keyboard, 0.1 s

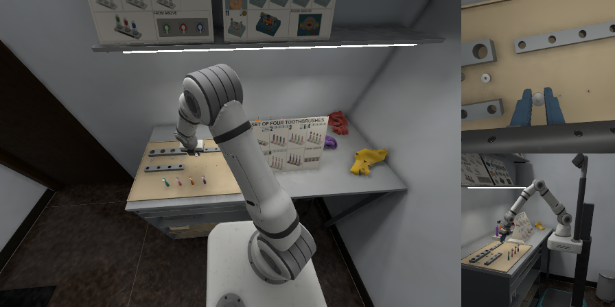R -189 657 538, 1 96 29, 100 0 -1, 17. Base. Camera 759, 0 77 63, 100 0 0

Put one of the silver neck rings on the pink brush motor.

> d18 r4 w17 e2 x17
